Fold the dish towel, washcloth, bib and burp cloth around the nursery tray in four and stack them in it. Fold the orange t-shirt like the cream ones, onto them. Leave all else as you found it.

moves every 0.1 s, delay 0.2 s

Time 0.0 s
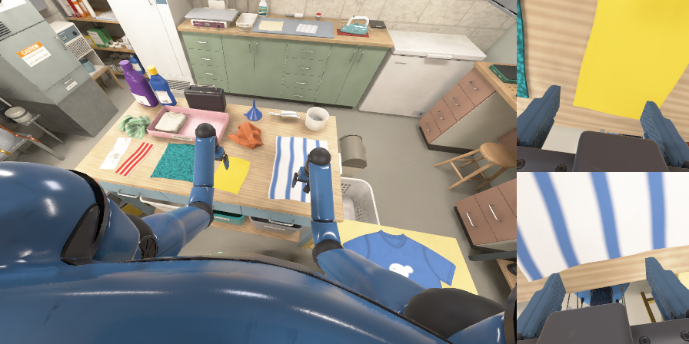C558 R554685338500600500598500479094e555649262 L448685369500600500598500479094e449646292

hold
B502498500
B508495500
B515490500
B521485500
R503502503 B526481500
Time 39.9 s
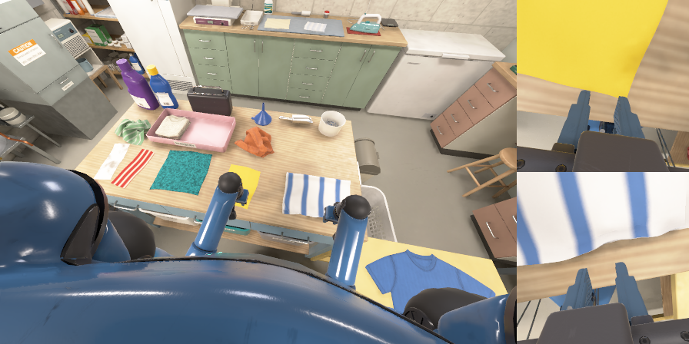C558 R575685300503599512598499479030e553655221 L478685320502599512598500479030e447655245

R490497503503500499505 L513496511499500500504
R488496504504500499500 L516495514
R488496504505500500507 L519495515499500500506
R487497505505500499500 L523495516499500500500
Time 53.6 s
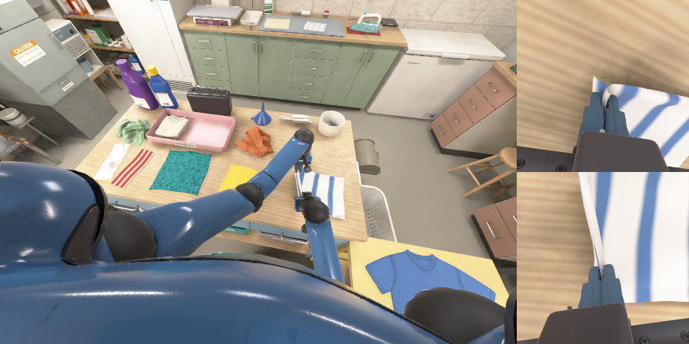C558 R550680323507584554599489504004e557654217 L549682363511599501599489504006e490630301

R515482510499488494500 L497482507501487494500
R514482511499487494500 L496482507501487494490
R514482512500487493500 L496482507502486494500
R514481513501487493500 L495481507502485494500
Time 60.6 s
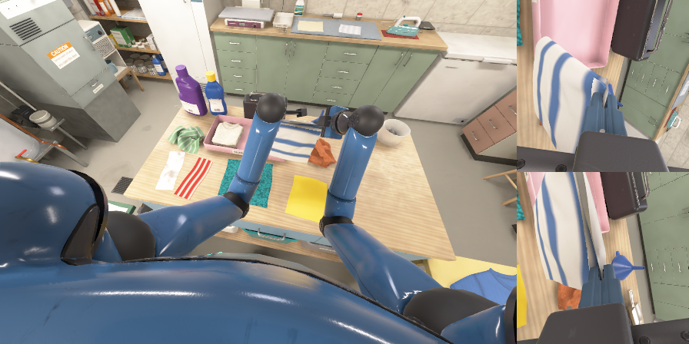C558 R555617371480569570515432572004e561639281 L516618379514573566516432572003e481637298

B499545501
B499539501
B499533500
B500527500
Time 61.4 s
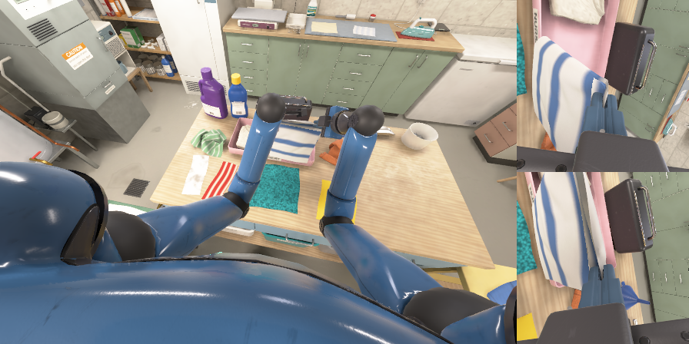C558 R555617371480569569515432572004e562639281 L517618379514573566515432572003e481637298

hold
hold
hold
hold
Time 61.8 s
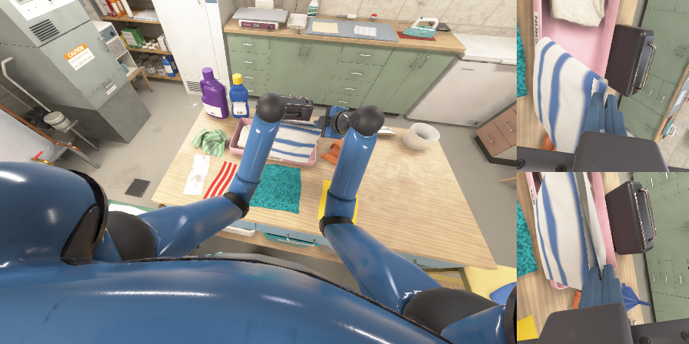C558 R554617371480569570515432572004e561639281 L516618379514573566516432572003e480637298

hold
hold
hold
hold
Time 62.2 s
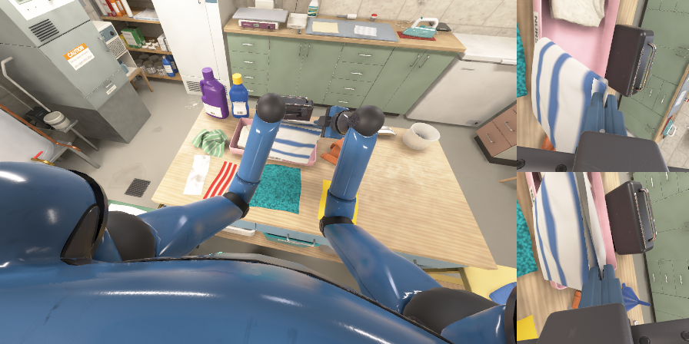C558 R555617371480569569515432572004e561639281 L516618379514573566516432572003e480637298

hold
hold
hold
hold
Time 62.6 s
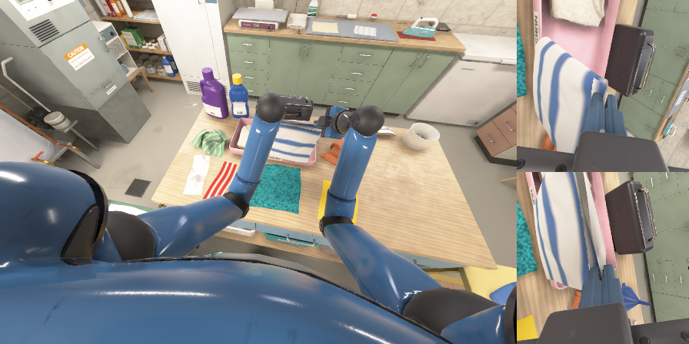C558 R554617371480569570515432572004e561639281 L516618379514573566516432572003e480637298

hold
hold
hold
hold
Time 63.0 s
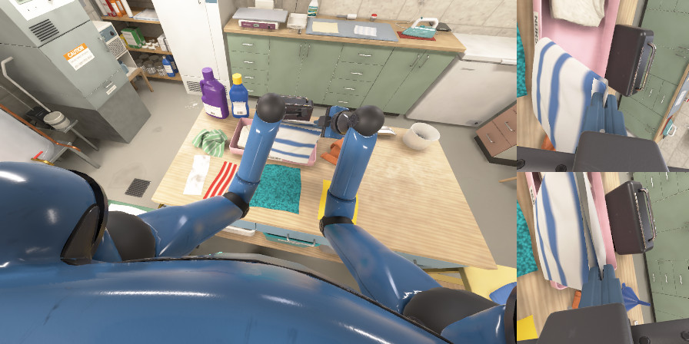C558 R555617371480569570515432572004e561639281 L516618379514573566516432572003e480637298

hold
hold
hold
hold
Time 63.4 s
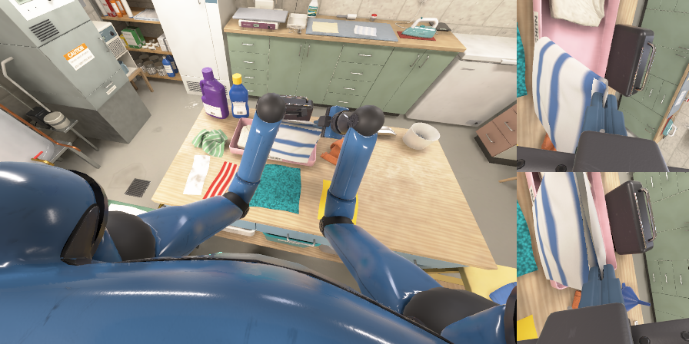C558 R555617371480569570515432572004e561639281 L516618379514573566516432572003e480637298

hold
hold
hold
hold
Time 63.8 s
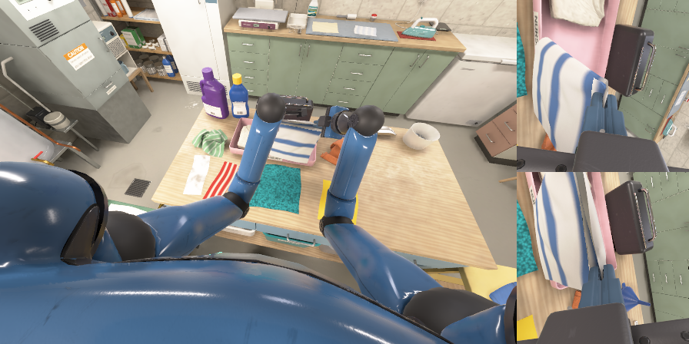C558 R555617371480569570515432572004e561639281 L516618379514573566516432572003e480637298

hold
hold
hold
hold
hold
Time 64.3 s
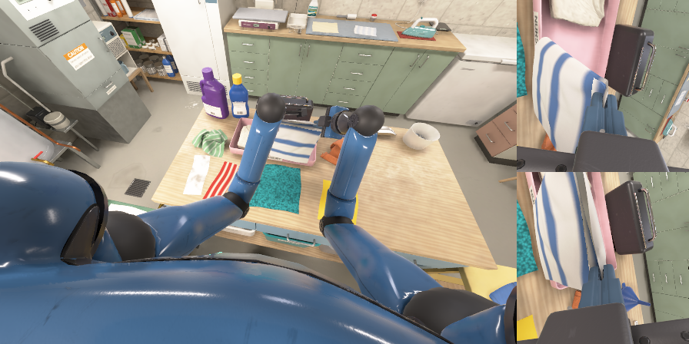C558 R555617371480569570515432572004e561639281 L516618379514573566516432572003e480637298

R500498502 L500498502
R500496505 L500496504
R501495507 L500495507
R501495507 L501495508
R501496508 L501496508
R501497509 L501497509
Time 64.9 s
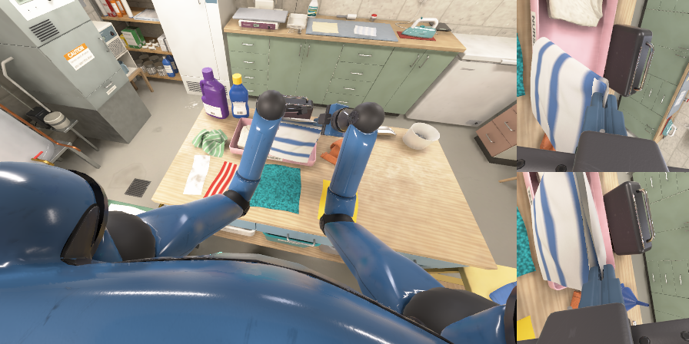C558 R555615373480569570515432572004e561637284 L517616382514573566516432572003e481635300

R502497510 L502497510
R502498510 L502498510
R503500509 L502500509
R503500509 L502500509
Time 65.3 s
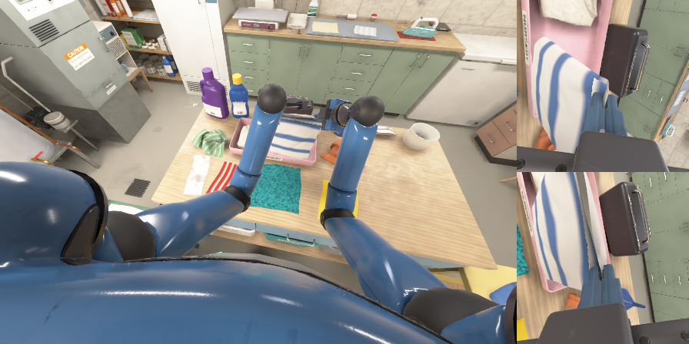C558 R555614377480569569515432572004e562635287 L517615386514574566516432572003e482633303

R502500509 L502500509
R502500509 L502500508
R502500507 L501500507
R501501506 L501500506
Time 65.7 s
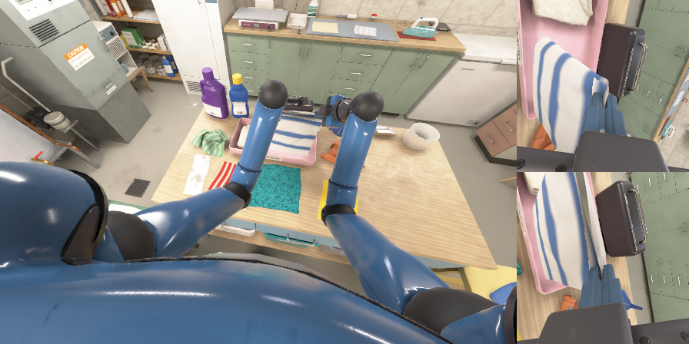C558 R557614382480569569515432572004e562633289 L518616390514574566516432572003e482631305

L501500503
hold
hold
R500499499
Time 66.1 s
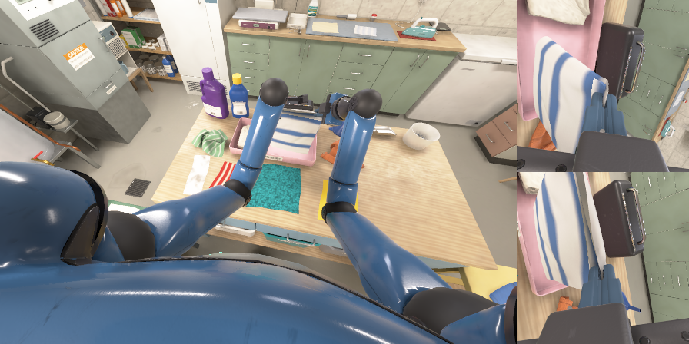C558 R557615384480569569515432572004e562633289 L519616392514573566516432572003e482631306

hold
hold
R500499499 L500499499
hold
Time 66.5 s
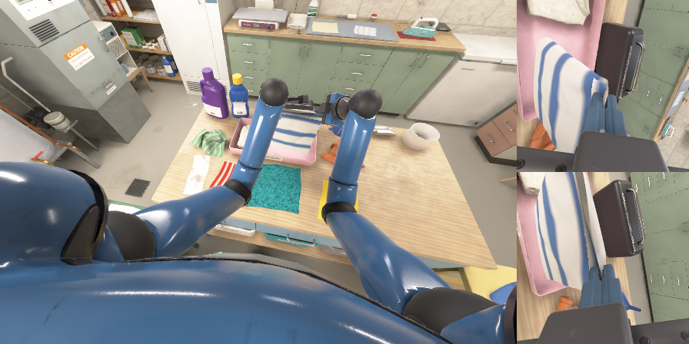C558 R557615384480569570515432572004e562633289 L519616392514573566516432572003e482631306

hold
hold
R500504500e500505500 L500504500e500505500
R500512500e500513500 L500512500e500513500
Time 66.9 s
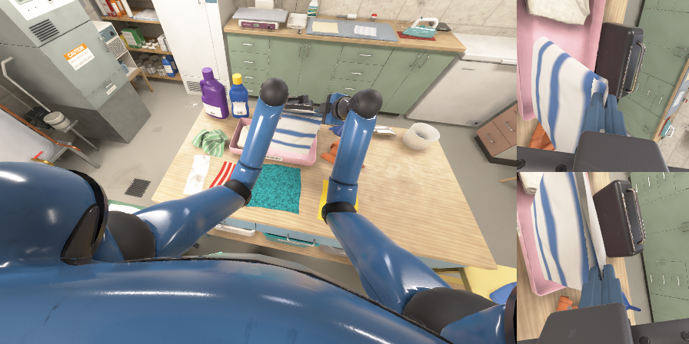C558 R557614384480569570515432572004e562633289 L519616392514573566516432572003e482631306

R500520500e500520499 L499520500e499520499
R500523500e500522498 L500523500e499523498
R500523500e500522498 L500523500e499522498
R500519500e500520500 L500519500e500520500
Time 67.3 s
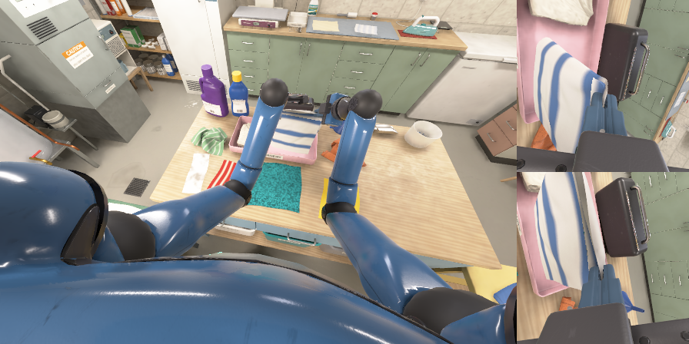C558 R557615384480569569515432572004e562634289 L519616392514573566516432572003e482632305

R500512499e500516503 L500512500e501516502
hold
hold
L499499499
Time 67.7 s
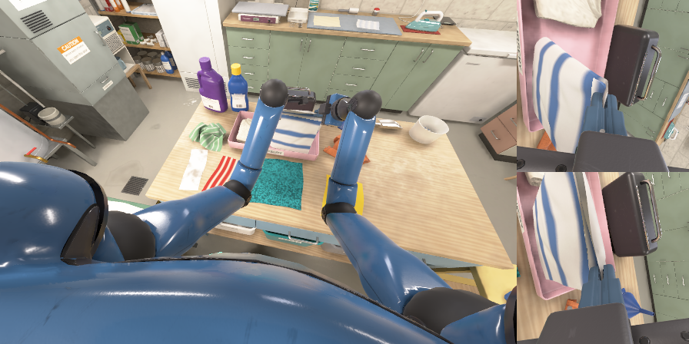C558 R557614383480569570515432572004e562633289 L519616392514573566516432572003e482631306

hold
hold
hold
hold
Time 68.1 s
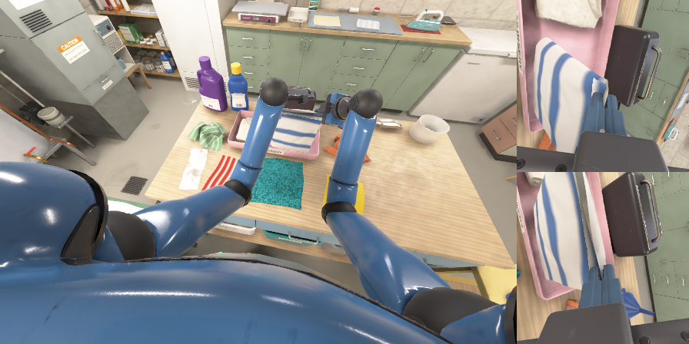C558 R557614384480569570515432572004e563633289 L519616392514573566516432572003e482631306

hold
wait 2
R501504502 L501504501
R502509504 L502509503
R503511506501500499500 L503512506501500499500
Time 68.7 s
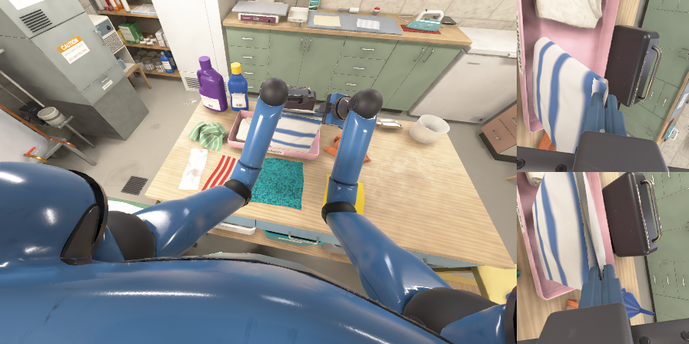C558 R557614384480569570515432572004e563633289 L519616392514573566516432572003e482631306

R503512507 L503512507
R502513508501500500500 L502513508
R502513509 L502513510501499500500
R503514511501501500500 L502513512
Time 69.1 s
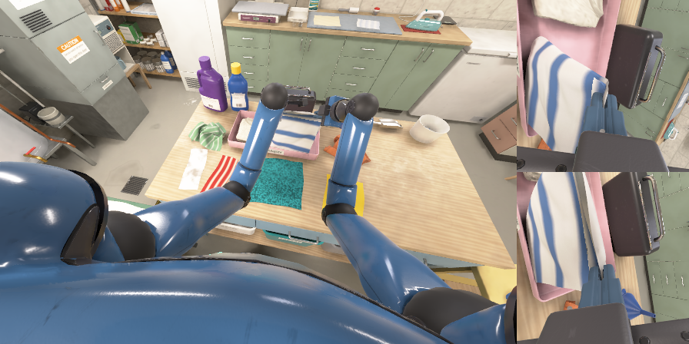C558 R558621387480568570515431571004e563634287 L520622395515573567515432571003e481632304

R504514513502501499500 L503514513502500499500
R504515515 L503514514
R503515516501500500500 L503515515
R504514516502500500500 L504515516502500500500
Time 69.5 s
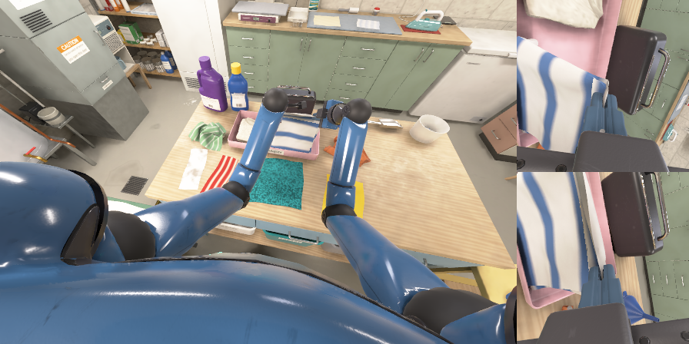C558 R559626392481567571515430570004e563635287 L521628400515572568514430570003e480633304

R505515516 L504515517
R505515516 L504515517
R504515517502500499500 L504515517502500499500
R504516517503500499500 L504516516503500499500
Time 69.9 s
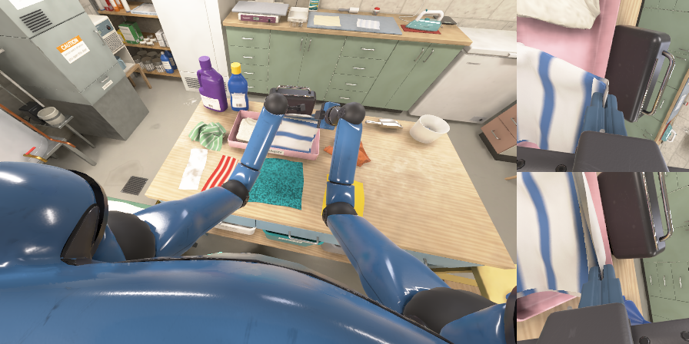C558 R561633400481566572515429569004e563633289 L523634408515570569514429569003e480631306

R504516516 L504516516
R504515516502500500500 L504515516502500499500
R504515516503500499500 L504515516503500499500
R504515515503500499500 L503515515503500500500
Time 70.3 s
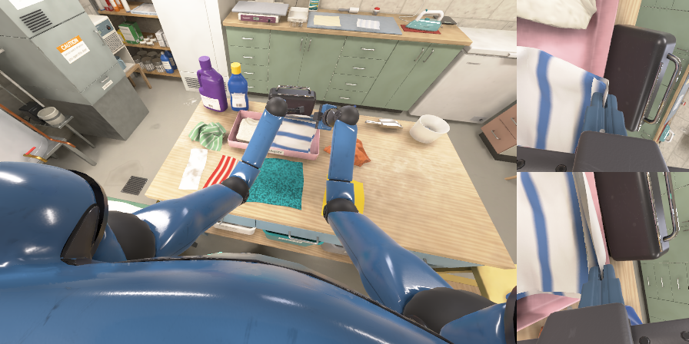C558 R563641408481564574514427567004e564632290 L525642416515569571514427567003e480629308

R504514515 L503514515503500500500
R504514514502501500500 L503514514502500499500
R504514513503501499500 L503514514502500499500
R503512513 L503512513
